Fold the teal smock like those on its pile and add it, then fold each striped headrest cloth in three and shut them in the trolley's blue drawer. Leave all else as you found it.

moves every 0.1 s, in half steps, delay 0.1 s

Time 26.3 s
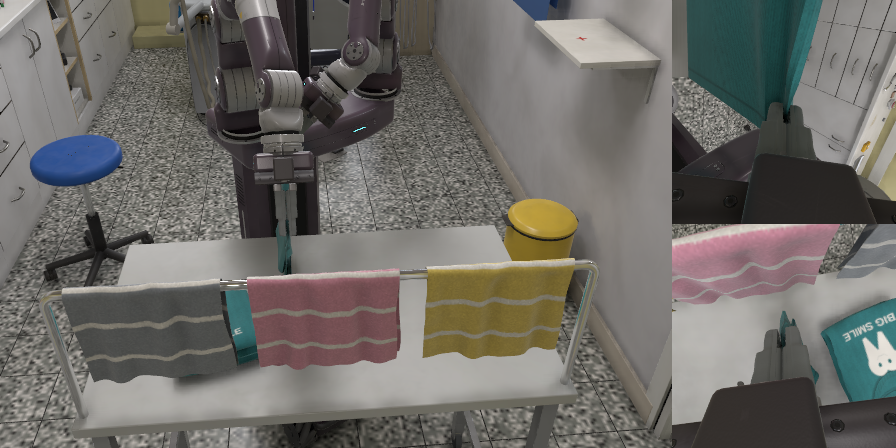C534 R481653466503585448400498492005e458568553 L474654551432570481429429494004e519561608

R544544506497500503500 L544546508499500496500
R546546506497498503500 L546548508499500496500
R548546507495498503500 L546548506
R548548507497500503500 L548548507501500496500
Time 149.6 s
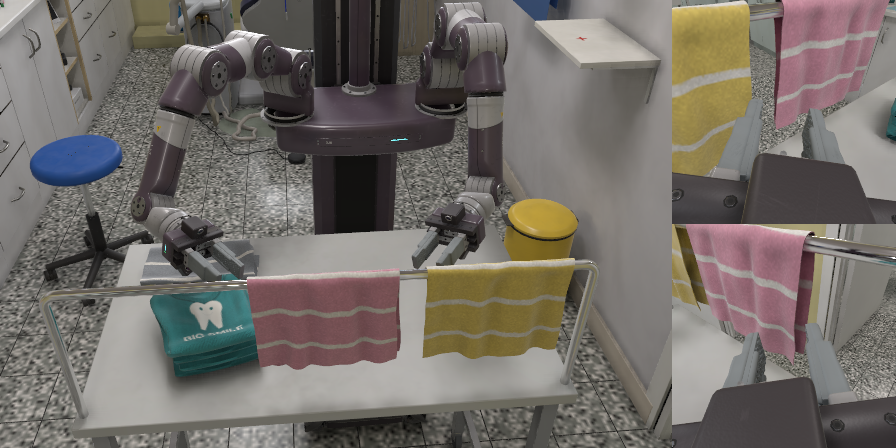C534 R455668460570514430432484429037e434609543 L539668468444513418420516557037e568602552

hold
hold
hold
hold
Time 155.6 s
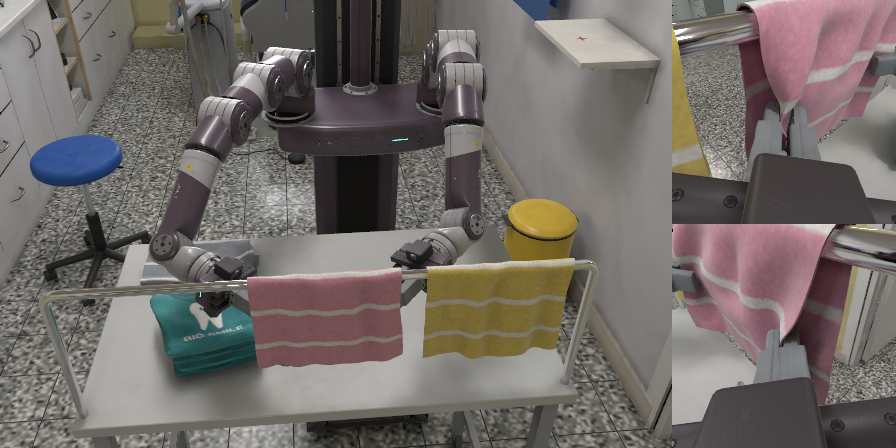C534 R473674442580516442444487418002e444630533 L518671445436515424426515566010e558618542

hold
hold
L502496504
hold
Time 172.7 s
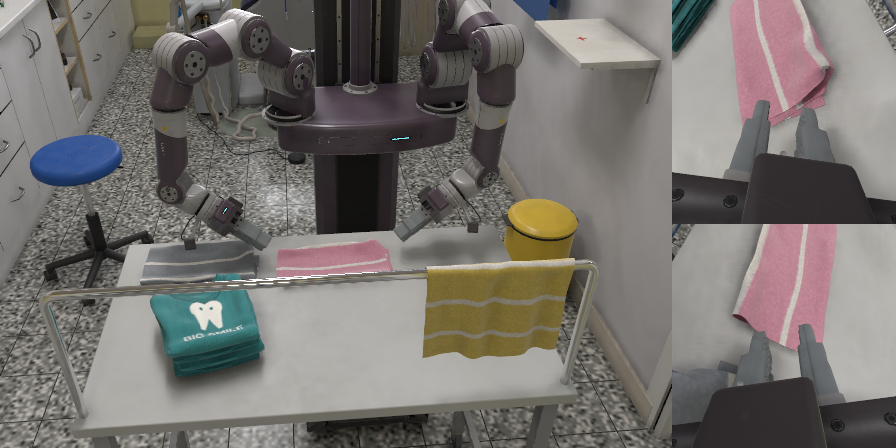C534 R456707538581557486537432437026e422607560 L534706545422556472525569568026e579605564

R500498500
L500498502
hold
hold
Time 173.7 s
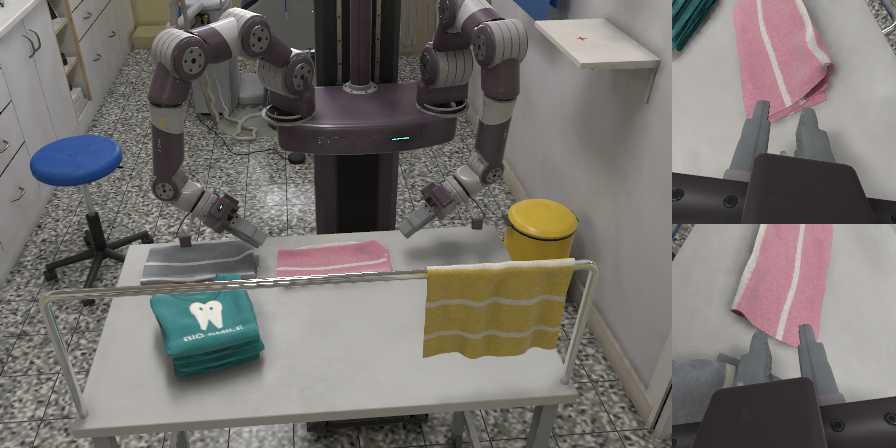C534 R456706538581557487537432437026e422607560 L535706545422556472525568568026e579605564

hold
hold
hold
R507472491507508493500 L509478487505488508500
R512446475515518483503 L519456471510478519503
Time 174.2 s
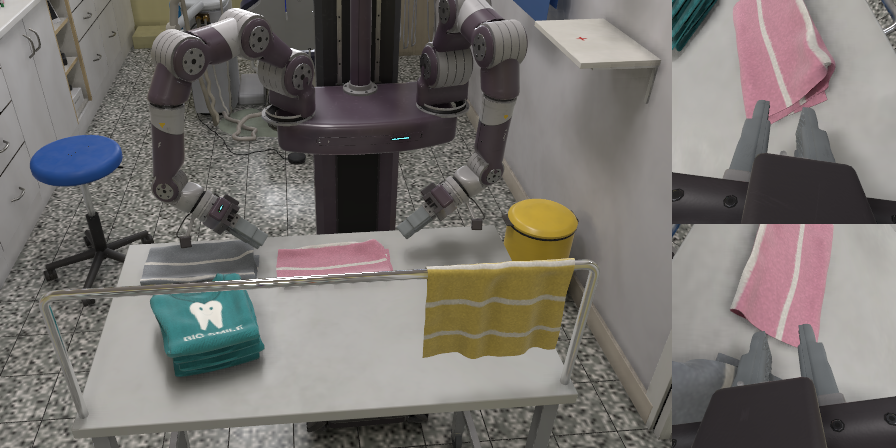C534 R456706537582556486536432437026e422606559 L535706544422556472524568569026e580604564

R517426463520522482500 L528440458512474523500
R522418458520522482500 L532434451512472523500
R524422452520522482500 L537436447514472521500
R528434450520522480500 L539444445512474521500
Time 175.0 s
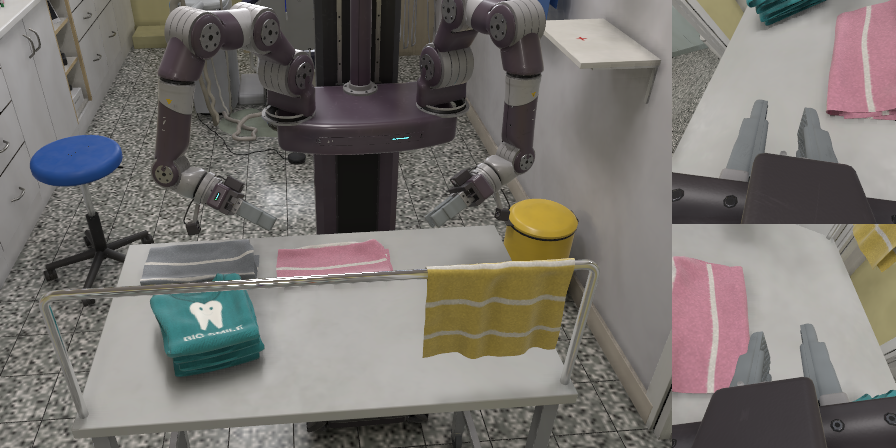C534 R467681517588540474500447415029e433595555 L550684523422538450476556579032e589596567

R556476435511516485500 L562472437502480518500
R560476431511516485500 L566472435503480516500
R564478427509516485500 L568474434505480516500
R569480426509516485500 L570476434504478518503
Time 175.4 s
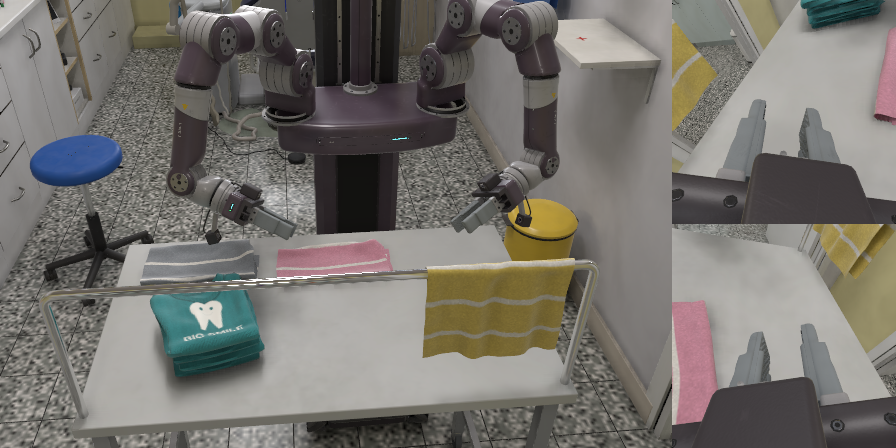C534 R480677502589533468485455412033e442596549 L564678509425530441459549577032e595598566

R569484426509516485500 L570478434504478518500
R569484426509516485500 L572478436505480516503
R568484428511516487500 L570480436505480516500
R568484430511516487503 L568482438505478516500
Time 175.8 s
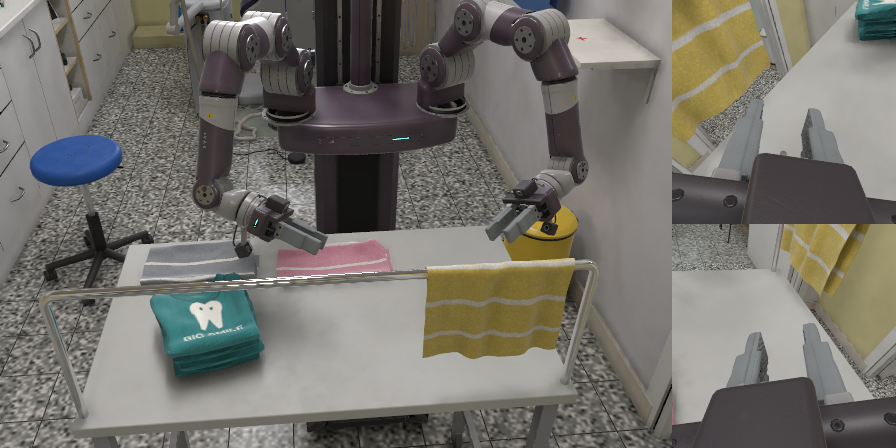C534 R495673486588526461472464411033e453599543 L579673495431522431442540571036e600602563

R564486433509516485500 L563482443505478516500
R559486439509518485500 L561482447505478516500
R553488444511518487500 L556484451505478516500
R546490450511516485500 L552486456505478516503
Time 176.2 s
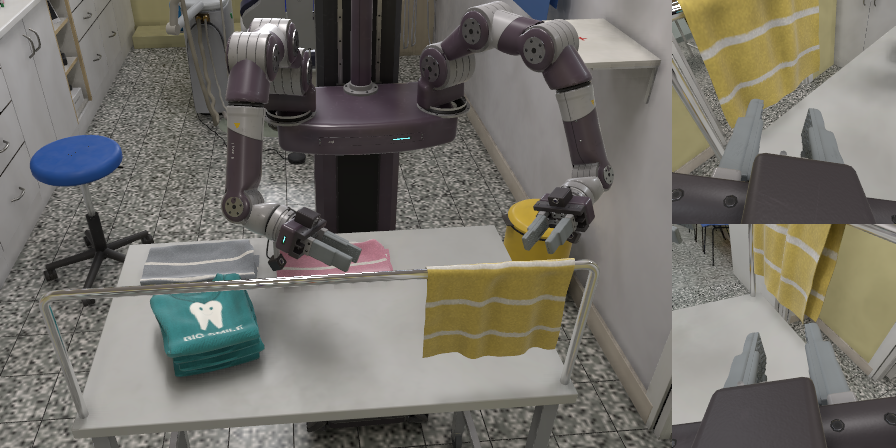C534 R509671472586521453459475412036e463602539 L593670482439517422428529563036e604607562

R540490457511516485500 L543488462504478518500
R531492465509514487503 L533488469505480516500
R516494481505510492500 L517492483503486510500
R502498496
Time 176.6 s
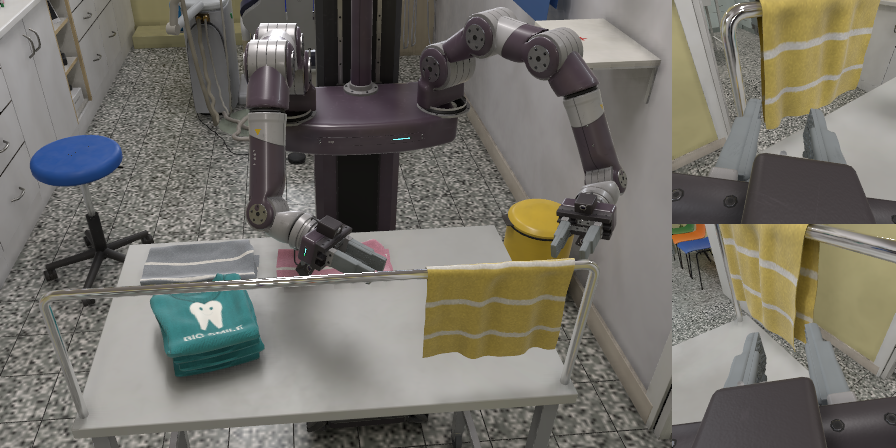C534 R517669463583517446448487416039e468605537 L602668475449512415416516552039e605608561

R498498502 L498498502
hold
hold
hold
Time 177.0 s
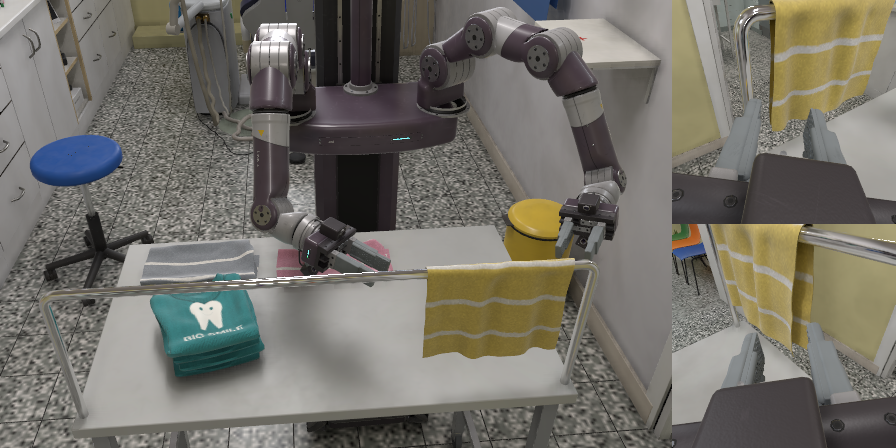C534 R517669463582516446447487416039e469605537 L602668474450512414416516551039e605608560

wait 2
R496498504 L496496504
hold
R498498502
hold
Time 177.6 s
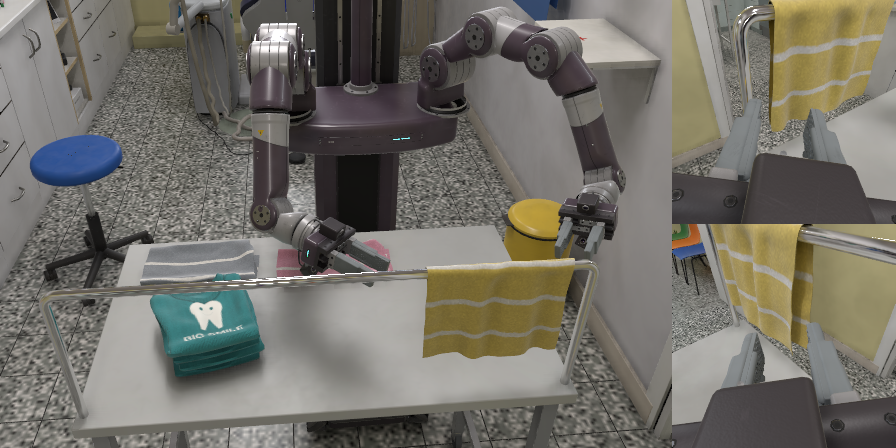C534 R517669463582516446447487416039e468605537 L601668475450512414416516551039e604608561

hold
R521504488 L486502477
R545510472 L472506451
R558516461 L463510437
R562516459 L461510434
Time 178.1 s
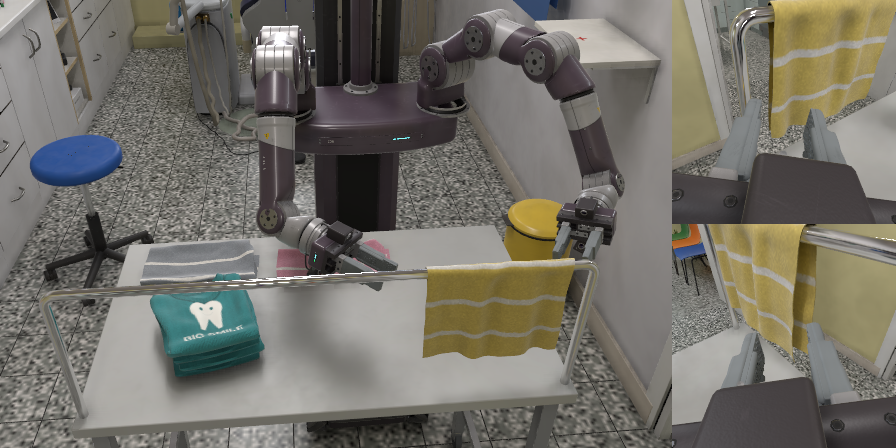C534 R525671458583516446448487416039e473610535 L597669466450512414416516552039e601612556

R555512463 L463508441
R547508470 L468506451
R536504477 L473504462
R532502483 L476500470500500498500
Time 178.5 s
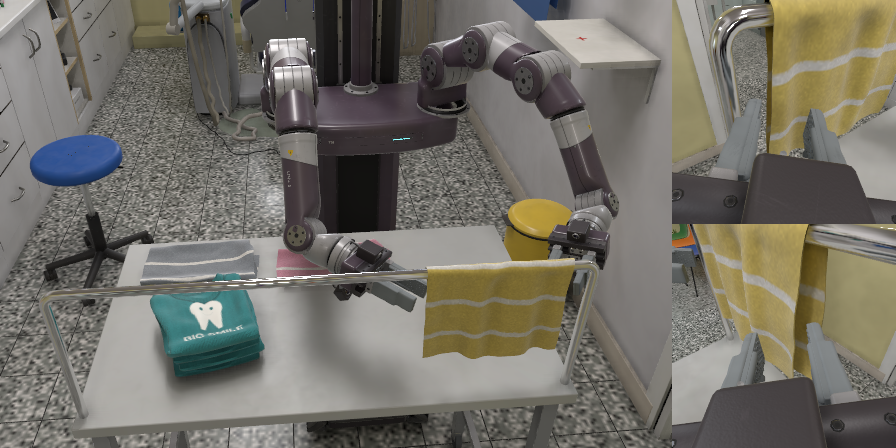C534 R535674451583516446448487416039e480617533 L591671455450512414416516552039e597618550

R523500490500500500500 L481498484500504500500
R518500498502498500500 L484498495502510500500
R514496501500498500500 L486498501502512500500
R512496503500498500500 L488496501502512500500
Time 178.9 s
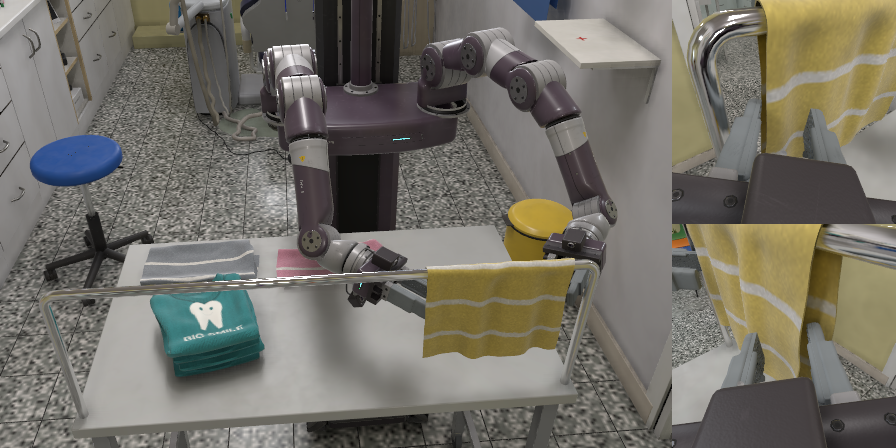C534 R540674449583517447449487415039e482620532 L587671451445513418419516557039e596621549

R510498503500496500500 L488498501502512500500
R510498501 L490496501502512500500
R508498501500496500500 L490498501502514500500
R506498503 L492498501502512500500
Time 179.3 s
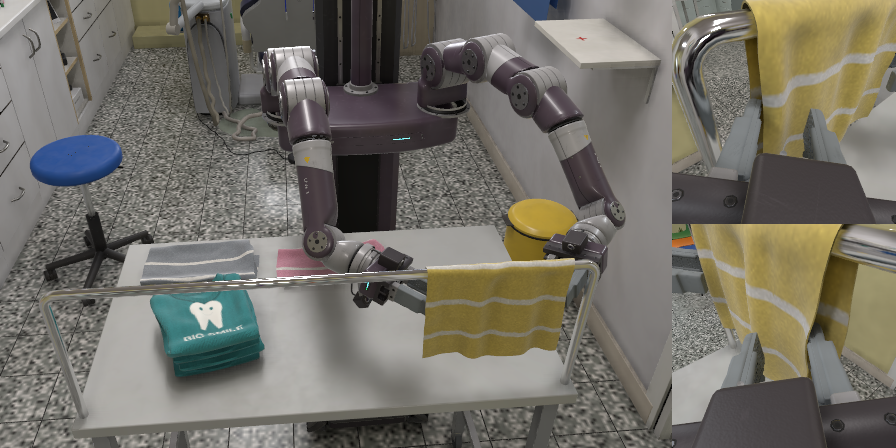C534 R542674449584517449450487414039e483621532 L585671451438514423424515563039e597625548

R502498502500498500500
R500496502 L498496504500502500500
hold
hold
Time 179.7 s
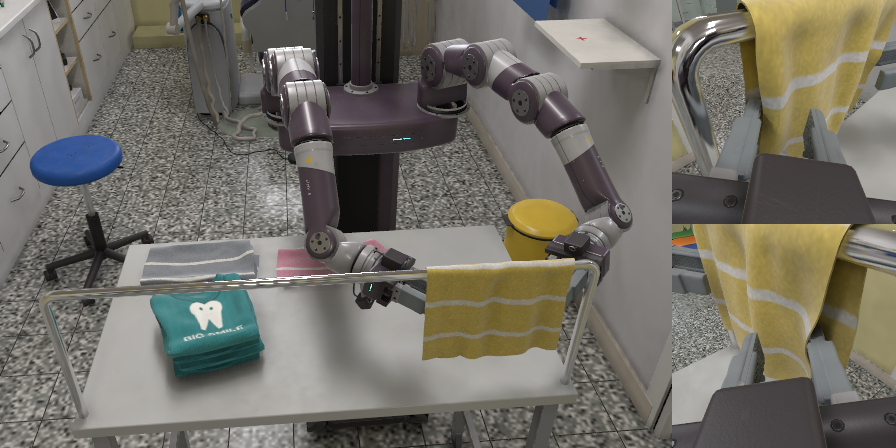C534 R543674449585517450452487413039e483622532 L585671451435515426427514567039e597626547

L498498502
hold
hold
hold
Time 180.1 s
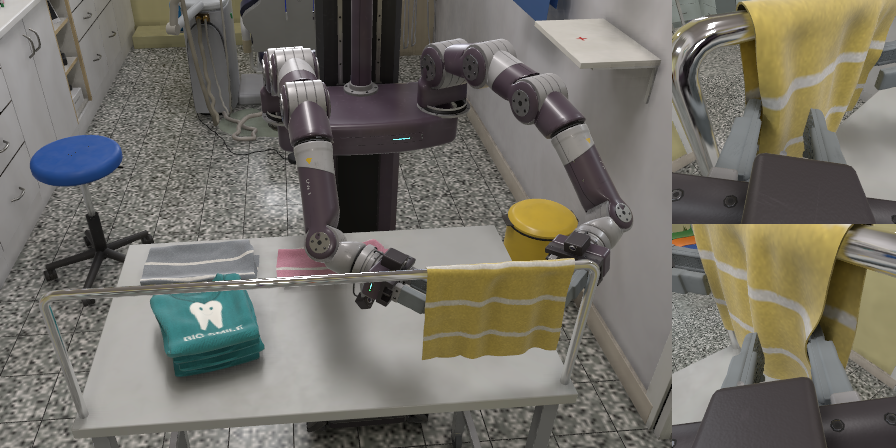C534 R543674449585517450452487413039e483622532 L585671451435515426427514567039e597626547

hold
R498496504500500500489 L498496504500500498489
R498496504500500498479 L499496506500500498479
L501496506500500500500
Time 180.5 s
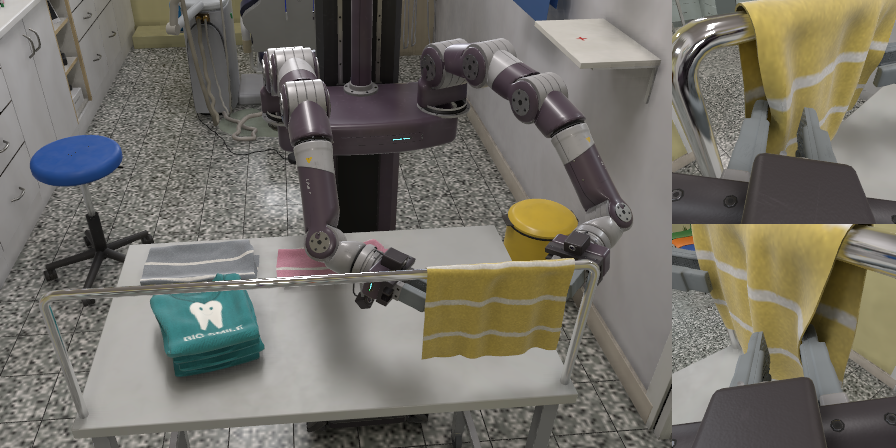C534 R543674449585517450451488413018e483622532 L585671451435515426427514567018e597626547

R496498504500500500491 L503496506500500500491
L503496506
L501496506
R498498504
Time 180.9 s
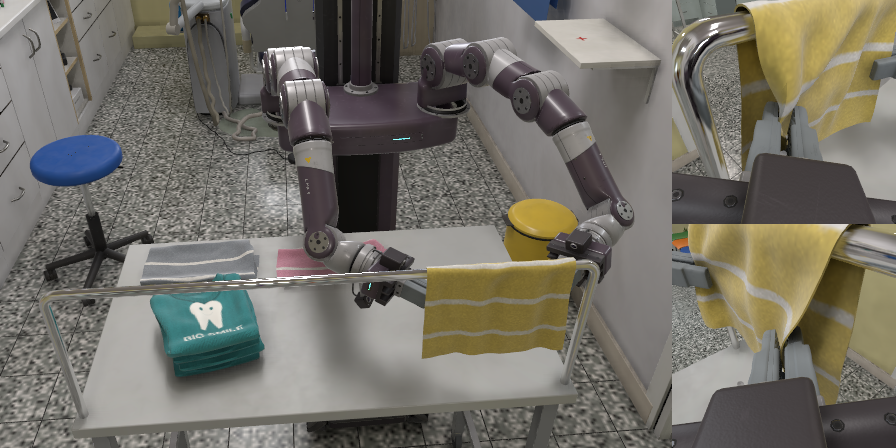C534 R543674449585517450451488413008e483621532 L586671452435515426427514567011e598625548

hold
L498498504
R498496502500500500495 L498498504500500500495
hold
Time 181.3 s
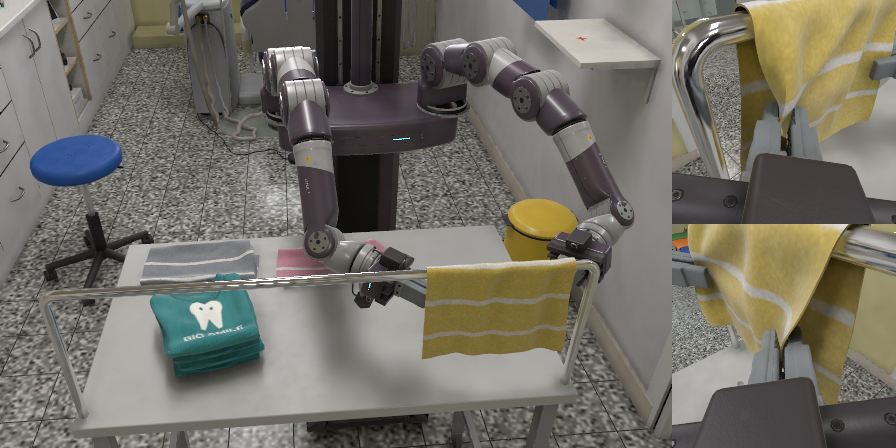C534 R543674449585517450452488413005e483621532 L586671452435515426427514567010e598625548

hold
hold
hold
hold
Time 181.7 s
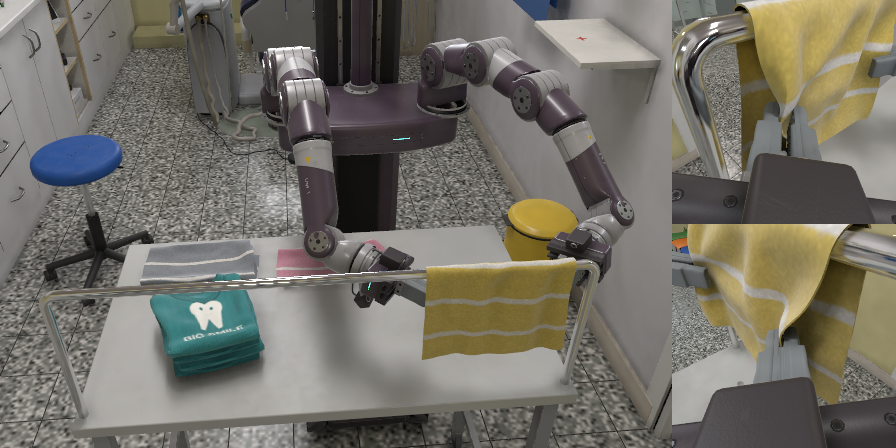C534 R543674449585517450451488413002e483621532 L586671452435515426427514567010e598625548

R498498504500500500490
hold
hold
hold
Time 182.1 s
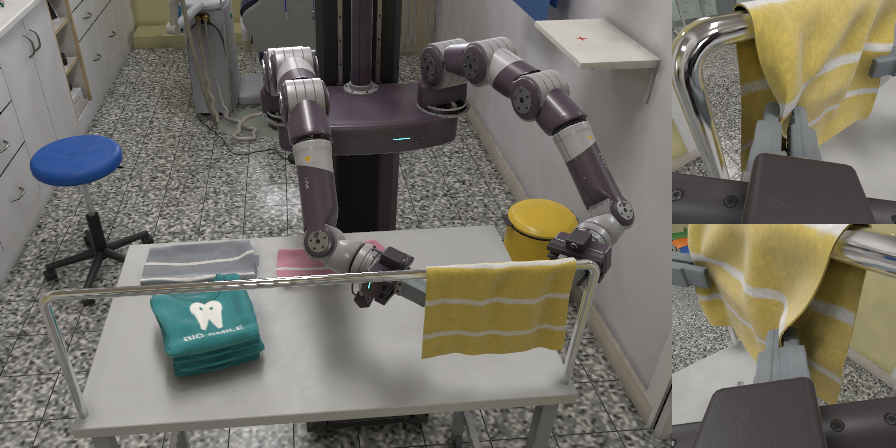C534 R542674449585517450451488413002e483621532 L586671452435515426427514567010e598625548

hold
hold
R497492516 L498490518
R495484532500498502500 L497484536500502498500
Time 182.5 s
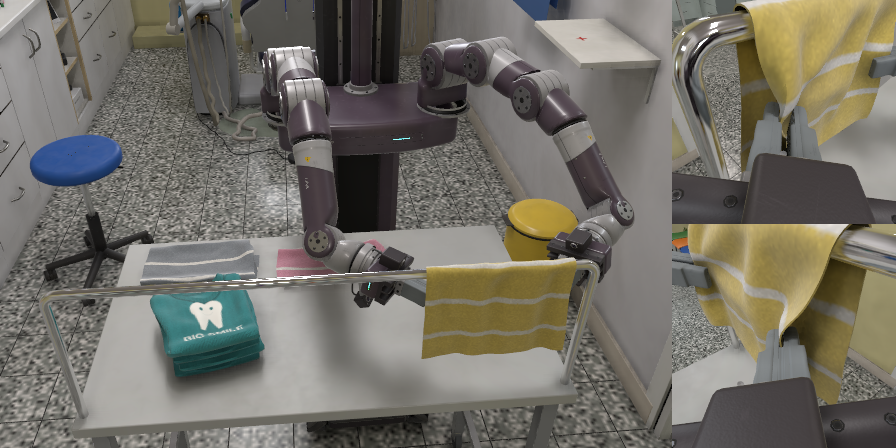C534 R542673451585517450451488413002e483620532 L586670454435515425427514567010e598623548

R492476543 L496474548500504498500
R492470547500496502500 L496470550500504498500
R494458544502494502500 L496460544502506496500
R495444538502492504500 L497448538502508496500
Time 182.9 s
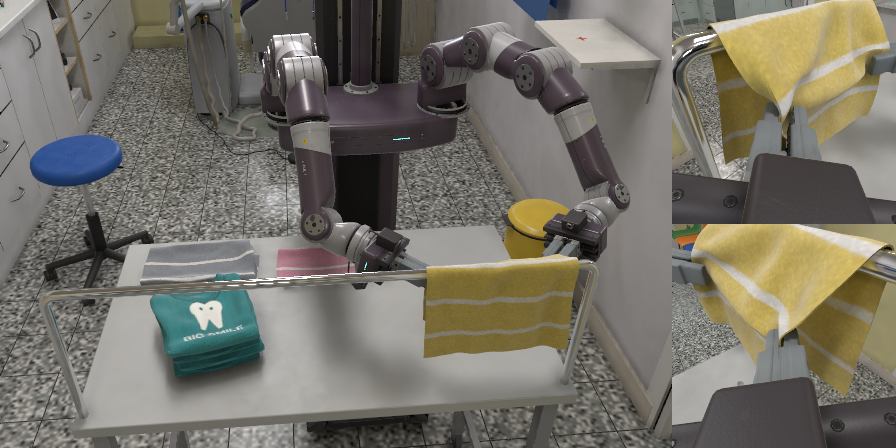C534 R541666460586519452454487412002e482608536 L585663464434517427429515569010e598612553

R493426534502490504500 L499434534502510496500
R493414534502490502500 L499424536502510498500
R493410536502492502500 L497418538502510496500
R495412540502492504500 L497420540502510496500
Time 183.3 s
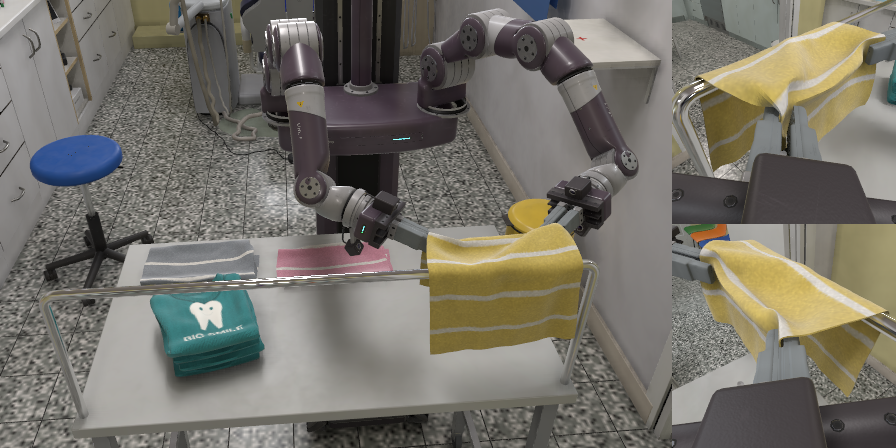C534 R540651466588521457459488410002e480593543 L585650470430520431433515572010e598599559

R494416546 L498422544502510498500
R496420550500496502500 L498422548502512498500
R495420556500496502500 L497420554504512498500
R495420560500496504500 L499420560504512498500
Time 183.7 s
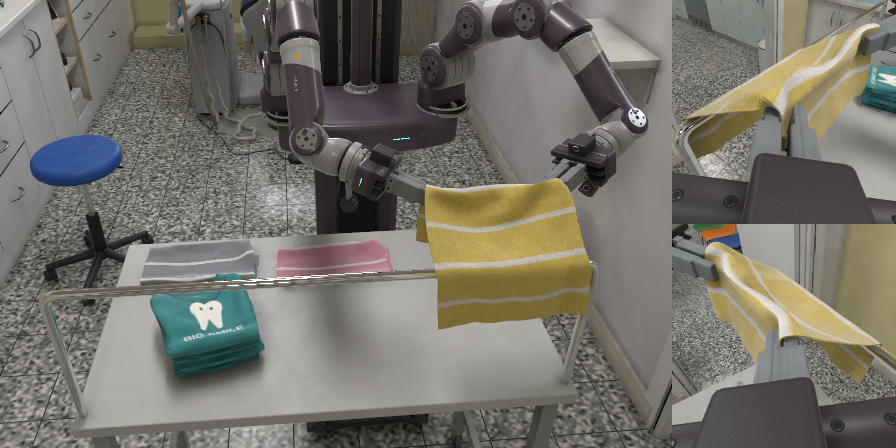C534 R539632477588524459461487409002e478579554 L585632481426522437439514578010e596586567

R495426564 L497424564502512498500
R496436568 L498432566502512496500
R496452570502498502500 L498448568504512496500
R496470570502496504500 L500466572504512498500
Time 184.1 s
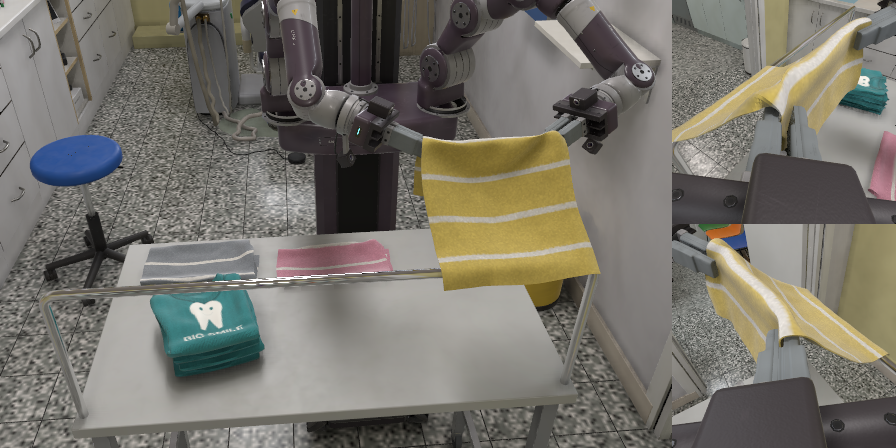C534 R538621489588525460462486409002e476567569 L585621494422525443444514582010e594576576

R496488572502492502500 L500484574502512500500
R497502576502490502500 L501500576502512500500
R499512582504490502500 L505512583504512498500
R501520586504488502500 L507518587504512498500
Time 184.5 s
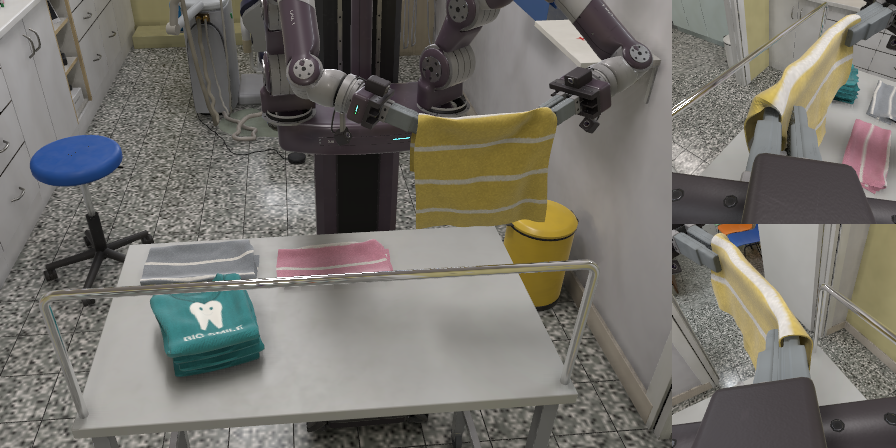C534 R538621507590527466468488406002e475563579 L586621512418527450451512586010e593572584

R502526589502488502500 L506524589504512498500
R501532586504488502500 L507530587504512498500
R499534584504488502500 L507534585504512498500
R499538580504490502500 L505536581504512498500
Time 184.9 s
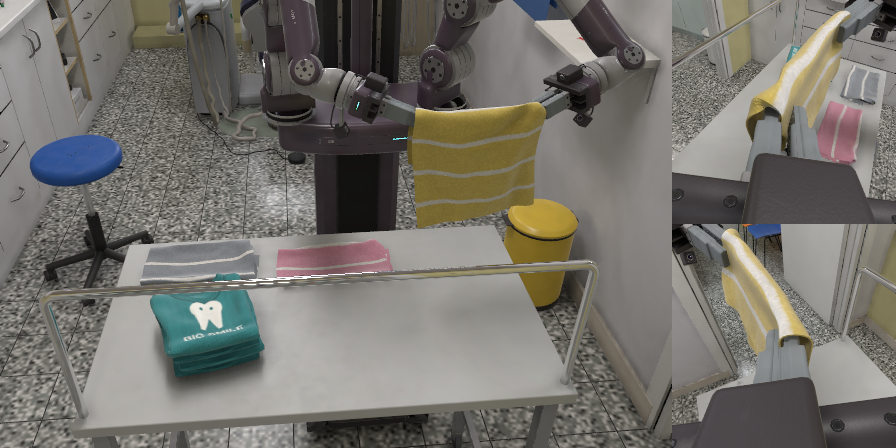C534 R539627523592529473475489404002e474561586 L586627527415528456457511590010e595571590

R497542576502490502500 L503540579504512498500
R495548576502492500500 L503548577502510498500
R496560574504492500500e508508483 L504558575502508498500e513508507
R496566572504492500500 L502566572502508498500e527522510
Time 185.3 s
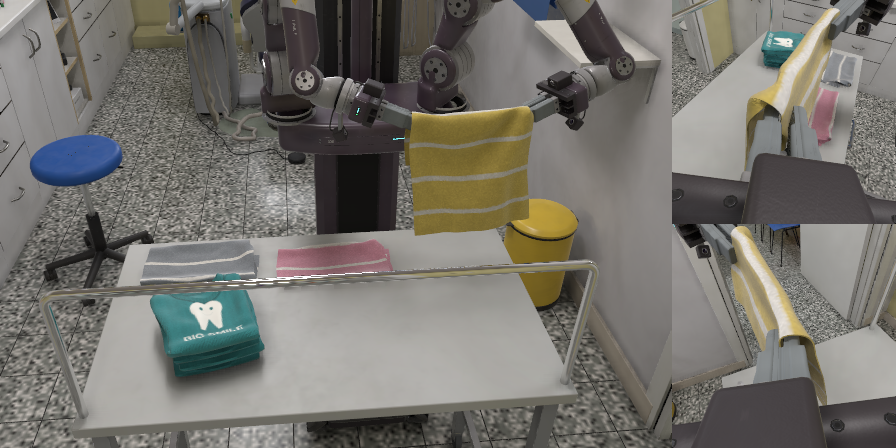C534 R539640541593529479481491402002e475562586 L587639545412529462463509593010e598573593

R494570568502492502500 L502568568504508498500
R495570564502494502500 L500566564504508498500
R493560556502494502500 L501558556502508498500
R492552547502494500500 L500552548502508498500
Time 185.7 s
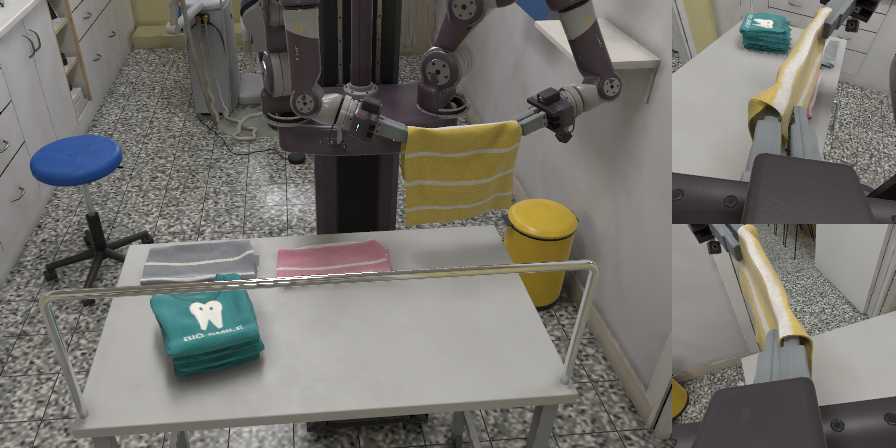C534 R539652552594530484485492401002e478569579 L587651556410529467468507594010e605579594

R493542540502494500500 L499542540502506498500
R491532533502496502500 L499532534502504498500
R492524525 L500522528502504498500
R492518519502498500500 L500518522
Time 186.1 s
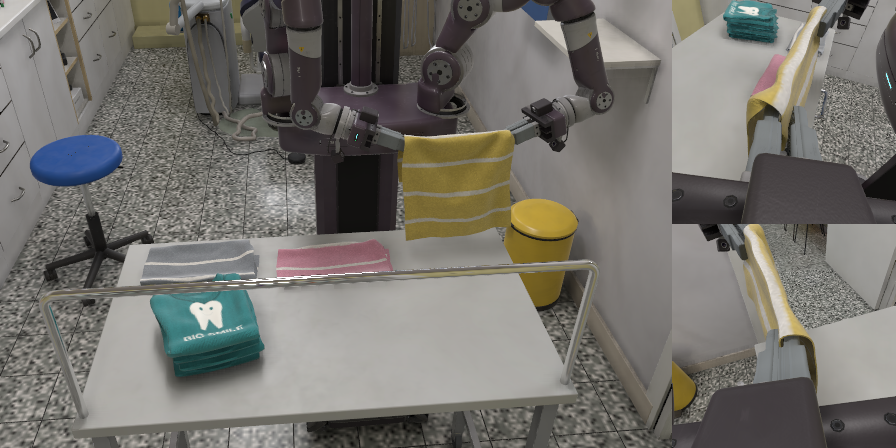C534 R538660559594530487488493401002e480574574 L586659564409529470471506595010e609582595

R493510511 L501510512500502498500
hold
hold
hold
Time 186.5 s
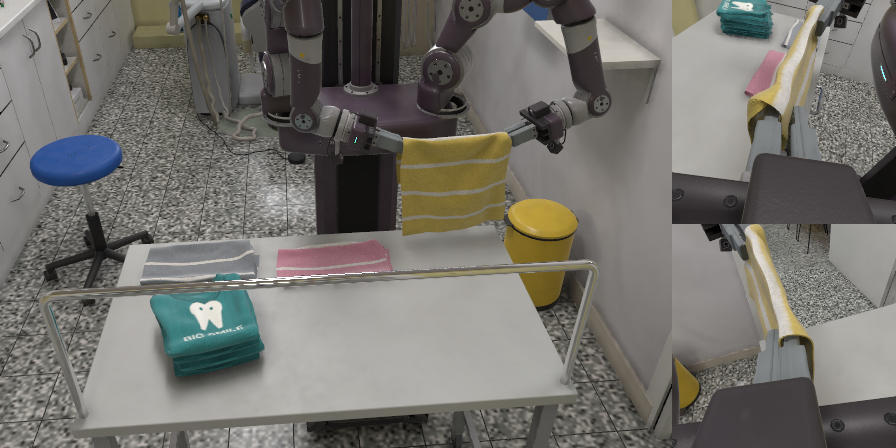C534 R538661560595530488489494401002e480575572 L586660565409530471472506596010e610583595

R496500502
hold
hold
hold
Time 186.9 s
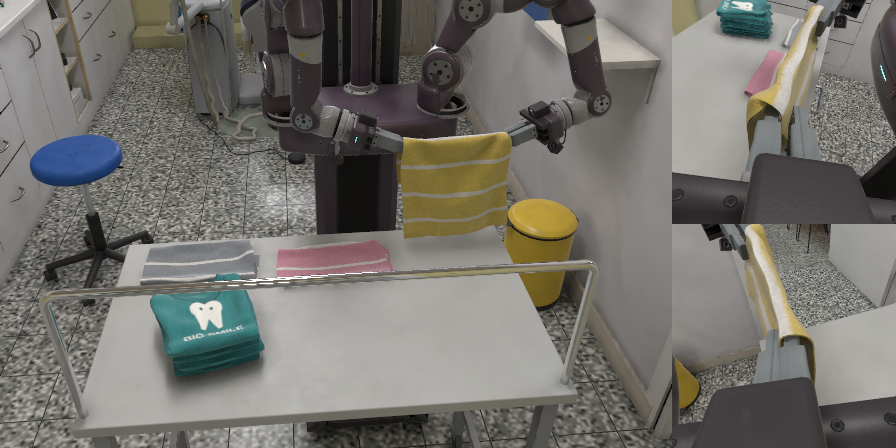C534 R538661560595530488489494401002e481575572 L586660565409530471472506596010e610583595

hold
hold
hold
hold
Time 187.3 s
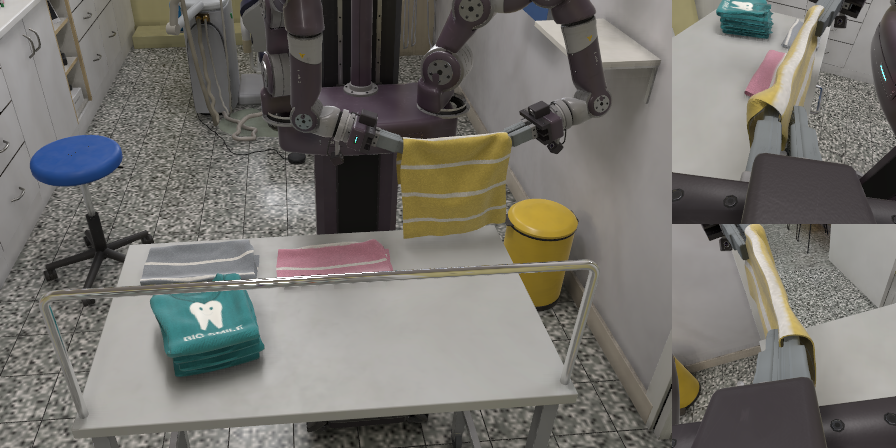C534 R538661560595530488489494401002e481575572 L586660565409530471472506596010e610583595

hold
hold
hold
hold
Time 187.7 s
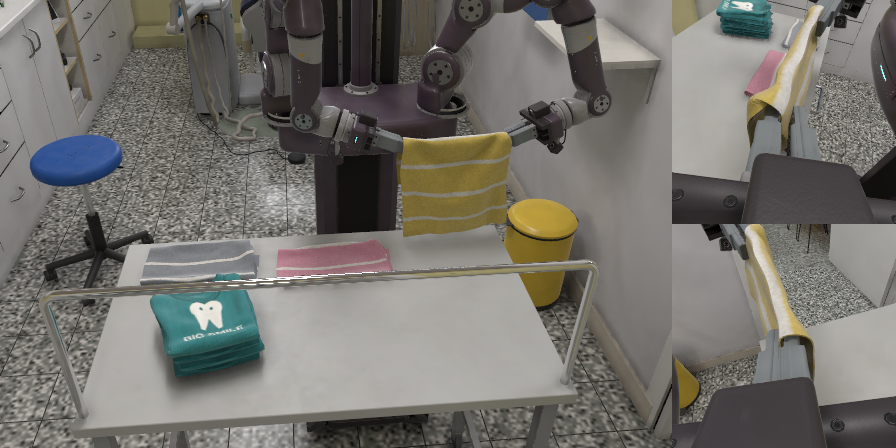C534 R538661560595530488489494401002e481575572 L586660565409530471472506596010e610583595

hold
hold
hold
hold
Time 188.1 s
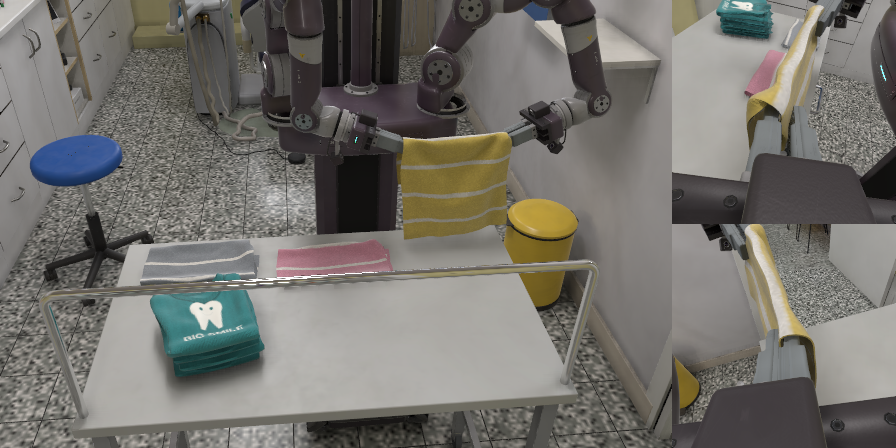C534 R538661560595530488489494401002e481575572 L586660565409530471472506596010e610583595

hold
hold
hold
hold
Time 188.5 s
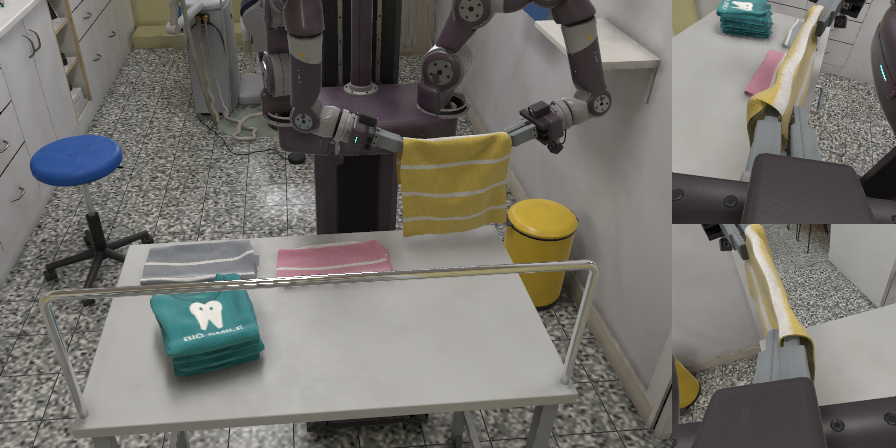C534 R538661560595530488489494401002e481575572 L586660565409530471472506596010e610583595

hold
hold
hold
hold
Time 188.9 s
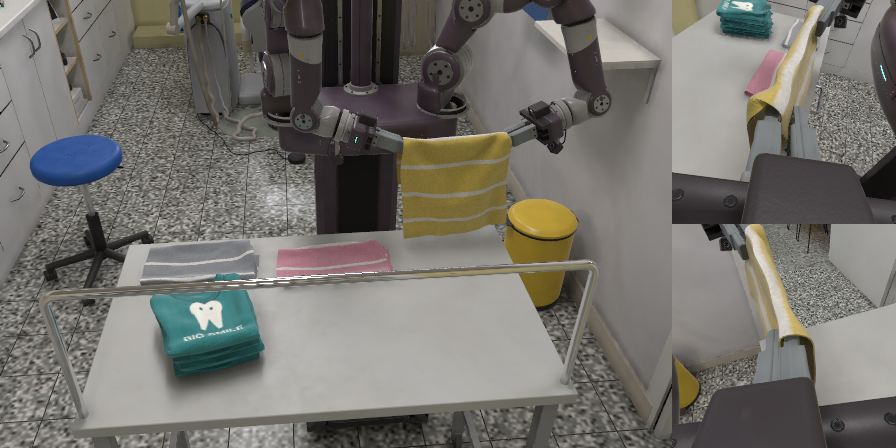C534 R538661560595530488489494401002e481575572 L586660565409530471472506596010e610583595

hold
R490506501 L498506502
R486514497 L494514497
R490524471 L496522474
R497528444498500502500 L503528446
R500532426496500502500 L508532426496500498500
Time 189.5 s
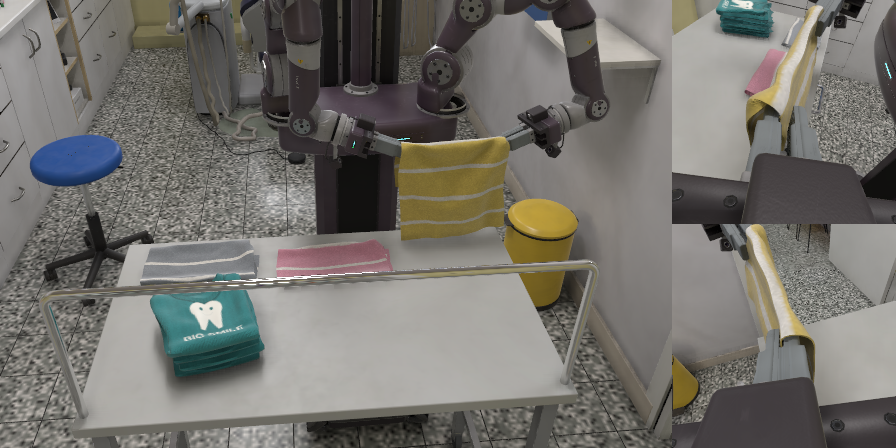C534 R537665555595530488490493401002e480580566 L585665559409530472472506596010e611587591

R501534422494500503500 L509534422492500495500
R500538434490498503500 L508538434488502495500
R499540446486498503500 L507540446486502495500
R498542454486498503500 L506542454486502495500
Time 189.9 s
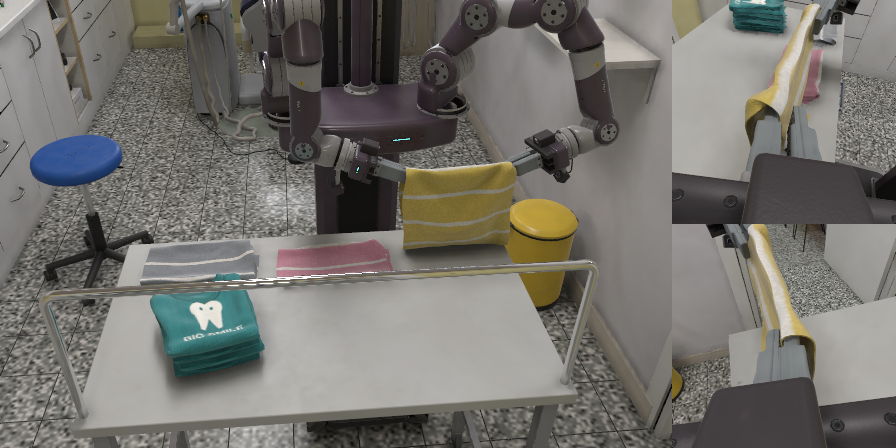C534 R538673542595530489492488401002e481588557 L586672546409529472475512596010e613596581

R498544456486498503500 L506546458486502495500
R498550454488498505500 L504550456489502493500
R498556452488498505500 L504554452489502493500
R498558450488496505500 L504556450489502493500
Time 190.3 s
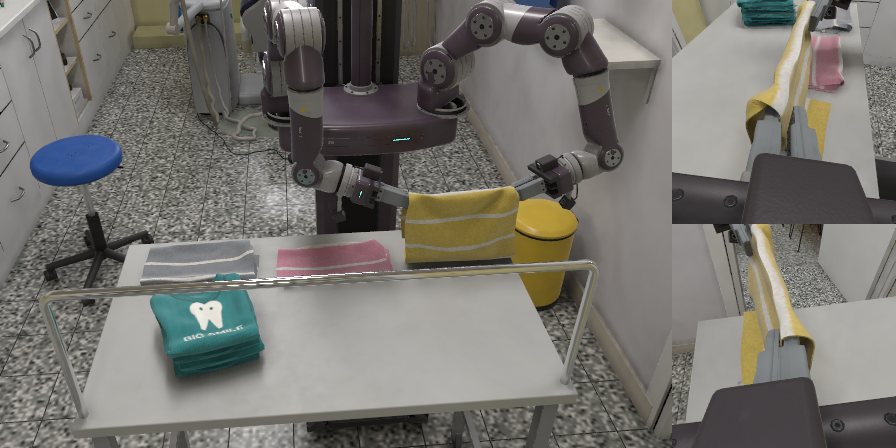C534 R540684531595530488495477403002e481599549 L587684535409530472478522595010e615607573

R498556450488498505500 L506558452489502493500
R498550458488498505500 L506550458487502493500
R497540468488498505500 L503540468489500493500
R496522482492500503500 L502522482492500495500
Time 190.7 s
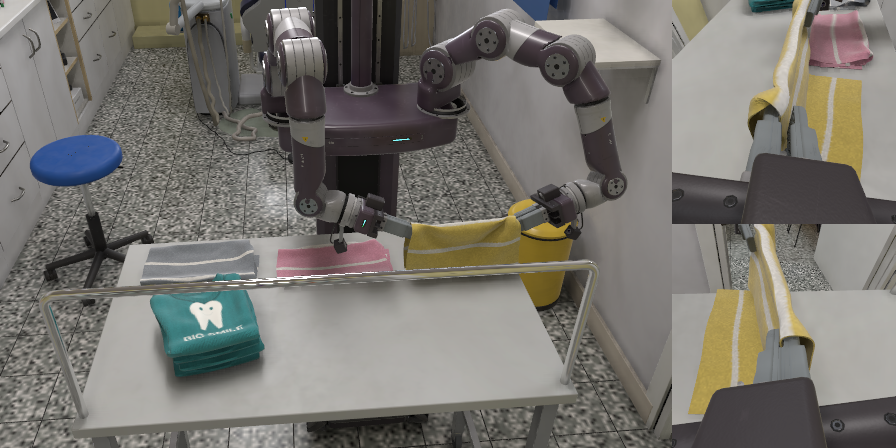C534 R540694522594531489499470405002e482609543 L588694527409531472481530594010e615618567

hold
hold
hold
hold
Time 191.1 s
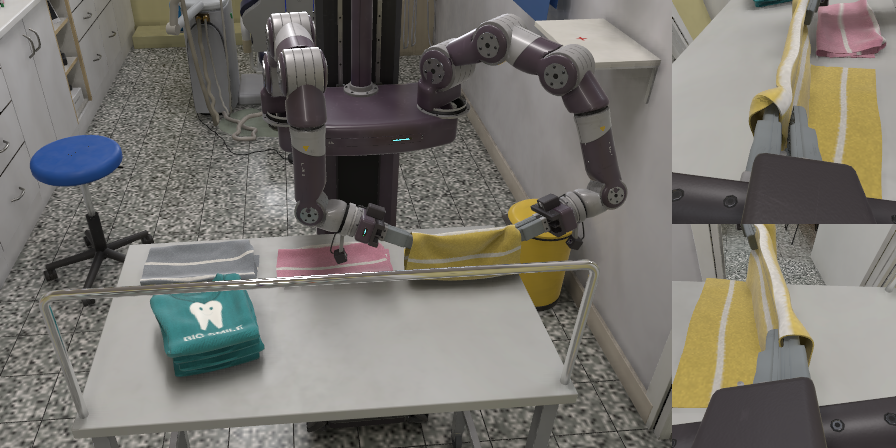C534 R540696521594532488499468405002e482610543 L588695525409531471482532593010e615619567

hold
hold
hold
L502498500
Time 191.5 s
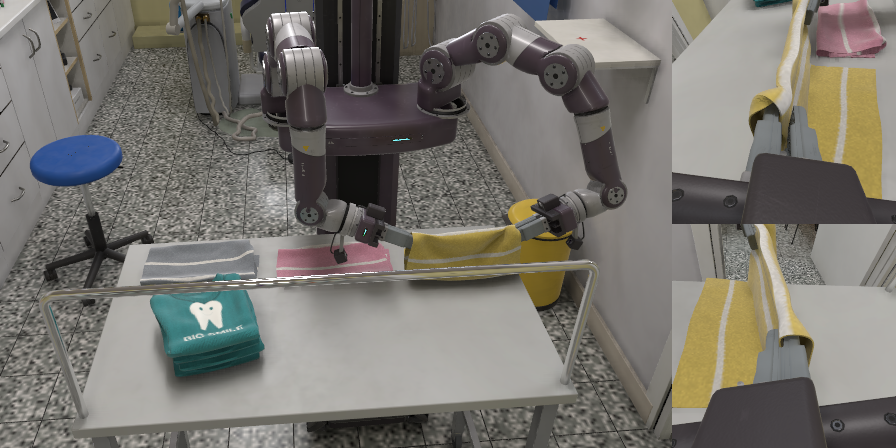C534 R540696521594532488499468405002e482610543 L588696525409531471482532593010e615619567

R496500500494504501500 L505498490496506498500
R498502500490508503500 L506500480492514495500
R500504498490510503500 L506502476488518495500
R498504498488510503500 L506504478486516495500
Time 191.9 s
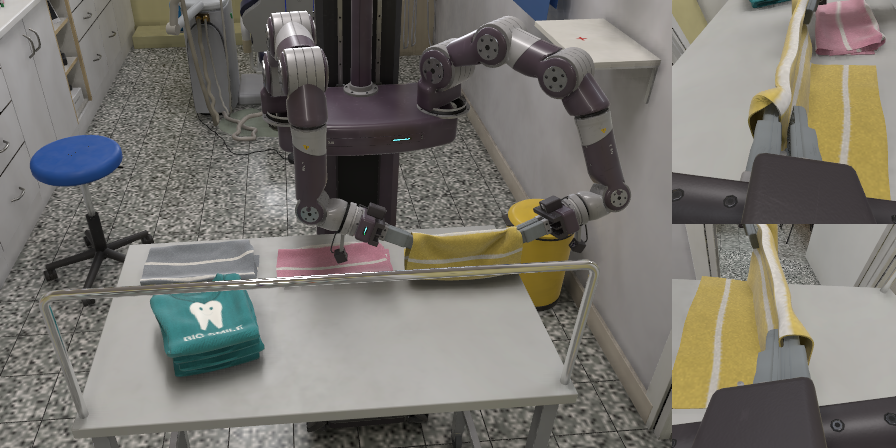C534 R541696520593532483496463407002e483610544 L589696522408532477489536593010e615623564

R498508502484504505500 L505508488484512495500
R496514506481498506500 L502512498480510494500
R495516508479494508500 L501516506477508492500
R495518510479494508500 L501518510479506492500
